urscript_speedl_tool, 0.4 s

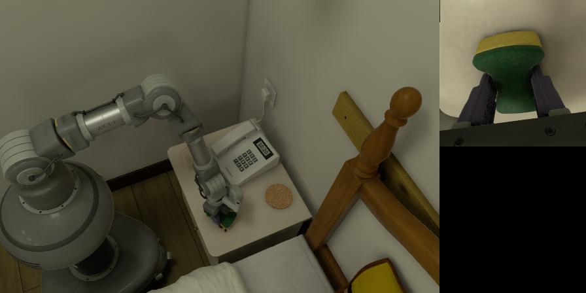R 20 1353 546, 14 99 -9, 60 -1 80, 44. Camera 1377, 1 85 52, 100 -1 0

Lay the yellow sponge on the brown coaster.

speedl(in_tool([-0.035, -0.001, 0.006, 0.00, 0.00, 0.00]), a=5)
rq_move(141)
